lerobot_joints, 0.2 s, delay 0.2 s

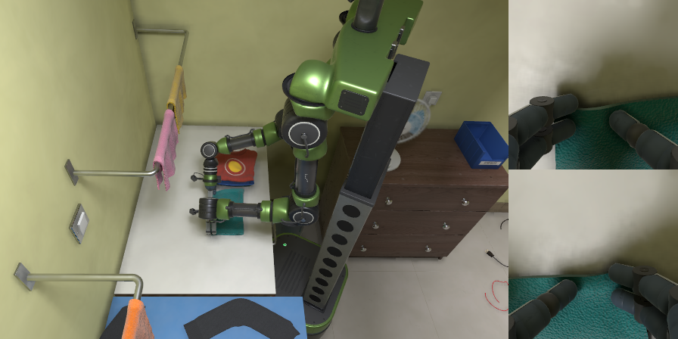R joints -34 24 51 41 -75 84, 469 122 799, 0 0 -100, 48 -88 0, 27, tips 0 -22 145, 12 21 147, -12 22 147. L joints 21 -14 96 40 -79 91, 379 259 800, 0 1 -100, 48 -88 0, 27, tips 0 22 146, 12 -21 146, -12 -22 146. Torso joints 736. Base. Camera -116 949 2075, 28 -62 -73, -88 -46 5
{"right_j1.pos": -33.6, "right_j2.pos": 23.9, "right_j3.pos": 50.7, "right_j4.pos": 41.5, "right_j5.pos": -74.9, "right_j6.pos": 83.7, "right_grip.pos": 21, "right_thumb_x.pos": 0.0, "right_thumb_y.pos": -22.3, "right_thumb_z.pos": 145.5, "right_index_x.pos": 11.5, "right_index_y.pos": 21.2, "right_index_z.pos": 146.7, "right_middle_x.pos": -11.5, "right_middle_y.pos": 21.9, "right_middle_z.pos": 146.6, "left_j1.pos": 20.6, "left_j2.pos": -13.8, "left_j3.pos": 96.5, "left_j4.pos": 40.2, "left_j5.pos": -78.9, "left_j6.pos": 91.4, "left_grip.pos": 21, "left_thumb_x.pos": 0.0, "left_thumb_y.pos": 22.3, "left_thumb_z.pos": 145.6, "left_index_x.pos": 11.5, "left_index_y.pos": -21.0, "left_index_z.pos": 146.5, "left_middle_x.pos": -11.5, "left_middle_y.pos": -21.7, "left_middle_z.pos": 146.5, "t1.pos": 735.9, "forward.pos": 0.0, "left.pos": 0.0, "turn_left.pos": 0.0}

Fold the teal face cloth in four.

{"right_j1.pos": -34.1, "right_j2.pos": 24.1, "right_j3.pos": 50.1, "right_j4.pos": 41.7, "right_j5.pos": -74.4, "right_j6.pos": 83.8, "right_grip.pos": 10, "right_thumb_x.pos": 0.0, "right_thumb_y.pos": -15.3, "right_thumb_z.pos": 145.6, "right_index_x.pos": 11.5, "right_index_y.pos": 13.6, "right_index_z.pos": 146.6, "right_middle_x.pos": -11.5, "right_middle_y.pos": 14.5, "right_middle_z.pos": 146.6, "left_j1.pos": 19.7, "left_j2.pos": -13.7, "left_j3.pos": 96.2, "left_j4.pos": 40.3, "left_j5.pos": -78.2, "left_j6.pos": 92.0, "left_grip.pos": 2, "left_thumb_x.pos": 0.0, "left_thumb_y.pos": 14.4, "left_thumb_z.pos": 145.8, "left_index_x.pos": 11.5, "left_index_y.pos": -13.6, "left_index_z.pos": 146.4, "left_middle_x.pos": -11.5, "left_middle_y.pos": -15.4, "left_middle_z.pos": 146.4, "t1.pos": 735.5, "forward.pos": 0.1, "left.pos": 0.0, "turn_left.pos": 0.0}
